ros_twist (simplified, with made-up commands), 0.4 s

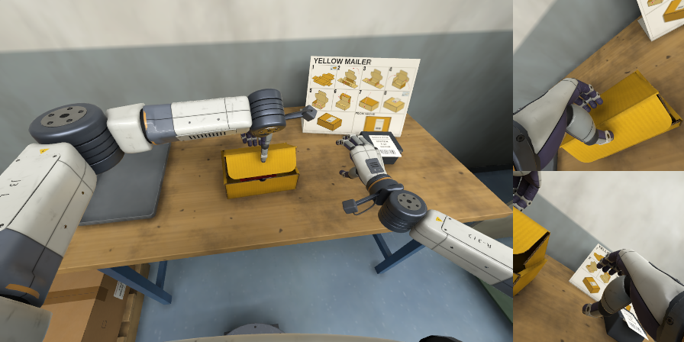R 556 -273 142, 75 11 -65, 64 10 76, 76, tips 15 1 124, 21 92 126, 4 93 125, -12 93 121, -28 94 107. L 586 -30 161, 3 1 -100, -99 -16 -3, 53, tips 15 -5 125, 21 -73 125, 4 -74 125, -12 -71 122, -27 -73 109. Base. Head -2 49. Camera 126 -3 579, 66 -2 -75, -3 -100 0

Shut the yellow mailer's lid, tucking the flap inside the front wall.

right_twist: {linear: {x: 0.002, y: -0.006, z: 0.001}, angular: {x: 0.00, y: 0.00, z: 0.00}}
right_gripper: {position: 0.076}
right_thumb: {thumb_x: 0.000, thumb_y: 0.000, thumb_z: 0.000}
right_index: {index_x: 0.000, index_y: 0.000, index_z: 0.000}
right_middle: {middle_x: 0.000, middle_y: 0.000, middle_z: 0.000}
right_ring: {ring_x: 0.000, ring_y: 0.000, ring_z: 0.000}
right_little: {little_x: 0.000, little_y: 0.000, little_z: 0.000}
left_twist: {linear: {x: -0.040, y: -0.006, z: -0.058}, angular: {x: 0.09, y: -0.59, z: 0.00}}
left_gripper: {position: 0.051}
left_thumb: {thumb_x: -0.001, thumb_y: -0.010, thumb_z: -0.003}
left_index: {index_x: 0.000, index_y: -0.021, index_z: 0.000}
left_middle: {middle_x: 0.000, middle_y: -0.018, middle_z: 0.000}
left_ring: {ring_x: 0.000, ring_y: -0.028, ring_z: 0.000}
left_little: {little_x: 0.000, little_y: -0.026, little_z: 0.000}
cmd_vel: {linear: {x: 0.000, y: 0.000}, angular: {z: 0.000}}
head: {pan: 0.00, tilt: 0.00}
